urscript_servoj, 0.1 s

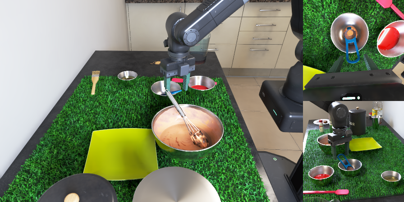R joints -16 40 87 0 53 -103, 555 76 89, 0 -1 -100, -87 -50 0, 64. Torso joints 449. Camera 588 759 509, 7 -82 -57, -100 -7 -2
servoj([-0.2842, 0.6976, 1.5222, -0.0063, 0.9209, -1.8051])
rq_move(106)
set_torso([0.449])

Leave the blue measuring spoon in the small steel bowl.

servoj([-0.2855, 0.6550, 1.5027, -0.0061, 0.9821, -1.8042])
